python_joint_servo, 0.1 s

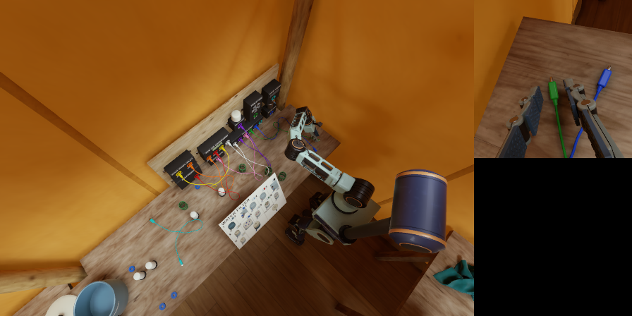R joints -10 91 -70 78 51 71 95, 412 -334 47, -49 -27 -83, -50 87 1, 35. Torso joints 418. Base. Camera 200 582 1453, 32 -25 -91, -68 -73 -3
arm.servo_j([-0.181, 1.591, -1.229, 1.360, 0.889, 1.232, 1.662])
arm.gripper.move(0.035)
torso.move(0.418)
base.move(0.000, 0.000, 0.000)

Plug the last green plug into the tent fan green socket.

arm.servo_j([-0.179, 1.588, -1.227, 1.363, 0.897, 1.227, 1.667])
arm.gripper.move(0.021)
